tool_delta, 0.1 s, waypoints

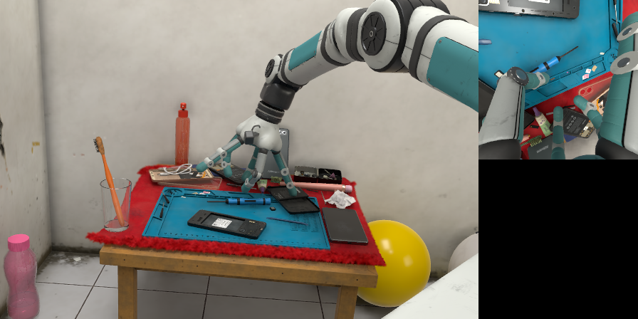R 30 409 1100, -31 95 -2, -28 -8 96, 56, tips 0 -36 146, 113 -37 129, 21 29 146, -21 29 146, -113 -36 129. Camera 460, 2 31 95, 100 -6 0

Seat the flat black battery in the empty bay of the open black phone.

R498483498500500499501t500500500i500499500m500500500r500500500l500500501
